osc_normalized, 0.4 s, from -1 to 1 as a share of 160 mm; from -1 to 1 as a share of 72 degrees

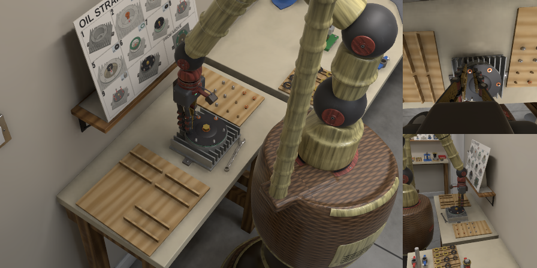R 358 247 81, 0 0 -100, 44 -90 0, 16. Camera -601 755 1329, 56 -32 -77, -47 -88 3

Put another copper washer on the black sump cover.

[0.028, -0.184, 0.190, -0.002, 0.001, 0.000, 0.67]
